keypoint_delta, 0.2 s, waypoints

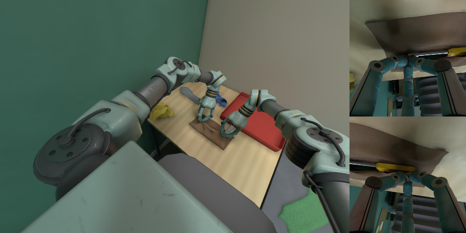R 267 556 330, -42 87 -25, 34 -10 -93, 9, tips 0 -13 146, 10 6 145, -10 6 145. L 159 559 437, -25 88 -40, 95 14 -28, 4, tips 0 12 144, 9 -4 144, -7 -3 144. Base. Camera 592, 0 77 64, 100 0 0

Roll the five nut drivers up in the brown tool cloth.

R500500500491503523508498476t500489501i512507501m489506502 L500500500529504491470495509t500512503i513492502m484489502 B500500500
